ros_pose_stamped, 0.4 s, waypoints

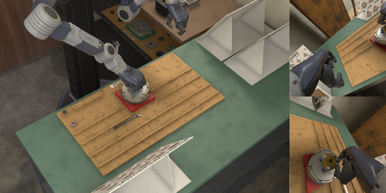R 465 -49 105, 2 3 -100, 71 70 4, 0, tips 16 35 106, 19 56 108, 7 44 66, -10 42 59, -21 41 53. L 362 259 202, 0 0 -100, -100 0 0, 24, tips 16 -20 106, 16 -74 108, 6 -44 74, -10 -40 66, -22 -39 59. Base. Camera 1306 -699 1303, -49 42 -76, 61 79 3
right_pose: {position: {x: 0.4648, y: -0.0494, z: 0.1053}, orientation: {x: 0.385, y: 0.923, z: 0.018, w: 0.006}}
right_gripper: {position: 0.0000}
right_thumb: {thumb_x: 0.0160, thumb_y: 0.0351, thumb_z: 0.1057}
right_index: {index_x: 0.0192, index_y: 0.0559, index_z: 0.1083}
right_middle: {middle_x: 0.0067, middle_y: 0.0439, middle_z: 0.0662}
right_ring: {ring_x: -0.0099, ring_y: 0.0420, ring_z: 0.0587}
right_little: {little_x: -0.0214, little_y: 0.0405, little_z: 0.0532}
left_pose: {position: {x: 0.3621, y: 0.2585, z: 0.2024}, orientation: {x: -0.709, y: 0.705, z: -0.002, w: 0.001}}
left_gripper: {position: 0.0240}
left_thumb: {thumb_x: 0.0161, thumb_y: -0.0202, thumb_z: 0.1064}
left_index: {index_x: 0.0163, index_y: -0.0744, index_z: 0.1079}
left_middle: {middle_x: 0.0062, middle_y: -0.0439, middle_z: 0.0739}
left_ring: {ring_x: -0.0097, ring_y: -0.0405, ring_z: 0.0661}
left_little: {little_x: -0.0215, little_y: -0.0390, little_z: 0.0595}
base: {forward: 0.0000, left: 0.0000, turn_left: 0.000}

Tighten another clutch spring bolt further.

right_pose: {position: {x: 0.4645, y: -0.0505, z: 0.1019}, orientation: {x: 0.483, y: 0.875, z: 0.014, w: 0.008}}
right_thumb: {thumb_x: 0.0210, thumb_y: 0.0541, thumb_z: 0.0953}
right_index: {index_x: 0.0231, index_y: 0.0375, index_z: 0.0949}
right_middle: {middle_x: 0.0067, middle_y: 0.0439, middle_z: 0.0653}
right_ring: {ring_x: -0.0099, ring_y: 0.0424, ring_z: 0.0578}
right_little: {little_x: -0.0214, little_y: 0.0414, little_z: 0.0519}
left_pose: {position: {x: 0.3626, y: 0.2586, z: 0.2023}, orientation: {x: -0.709, y: 0.705, z: -0.002, w: 0.001}}
left_gripper: {position: 0.0244}
left_thumb: {thumb_x: 0.0161, thumb_y: -0.0201, thumb_z: 0.1064}
left_index: {index_x: 0.0159, index_y: -0.0745, index_z: 0.1082}
left_middle: {middle_x: 0.0062, middle_y: -0.0439, middle_z: 0.0740}
left_ring: {ring_x: -0.0098, ring_y: -0.0405, ring_z: 0.0662}
left_little: {little_x: -0.0213, little_y: -0.0390, little_z: 0.0595}
base: {forward: 0.0002, left: 0.0000, turn_left: 0.000}
